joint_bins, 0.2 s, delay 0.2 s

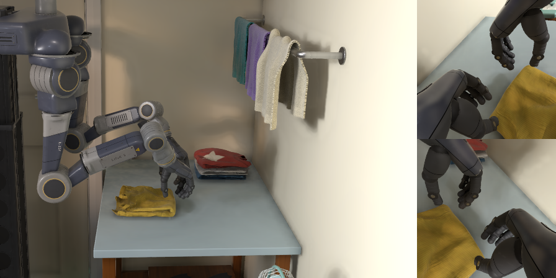R joints -45 2 40 110 20 -83 -16, 405 -87 72, -14 14 -98, 88 47 -6, 30, tips 15 24 124, 21 69 126, 4 69 125, -13 70 122, -27 72 109. L joints 21 6 -42 107 17 -78 -2, 405 25 73, -14 -15 -98, -87 48 5, 30, tips 15 -25 124, 21 -69 125, 4 -70 125, -13 -70 121, -28 -72 110. Torso joints 591. Base. Camera 288 -1722 740, 13 95 -29, 99 -12 5

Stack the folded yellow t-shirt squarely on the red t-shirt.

128 124 126 119 131 139 125 80 128 128 128 128 128 128 128 128 128 128 128 128 128 128 128 129 122 129 120 127 139 121 80 128 128 128 128 128 128 128 128 128 128 128 128 128 128 128 128 128 128 128
